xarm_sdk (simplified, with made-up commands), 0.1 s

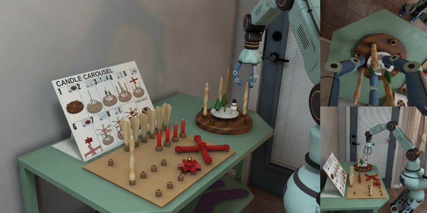R 413 -390 1005, 1 1 -100, 10 99 2, 40, tips 0 -28 147, 24 14 147, -24 14 147. Base. Camera -200 1002 1436, 58 -74 -35, -79 -62 2
arm.set_servo_cartesian([413.0, -389.6, 1005.0, 179.1, 0.4, 174.3])
arm.set_gripper_position(240)
arm.move_thumb(0.0, -28.0, 146.9)
arm.move_index(24.4, 13.8, 146.9)
arm.move_middle(-24.1, 14.4, 146.8)
base.move(0.0, 0.0, 0.0)

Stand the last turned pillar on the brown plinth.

arm.set_servo_cartesian([406.7, -361.7, 1033.7, 179.1, 0.3, 174.3])
arm.set_gripper_position(239)
arm.move_index(25.3, 14.3, 146.9)
arm.move_middle(-24.0, 14.4, 146.9)
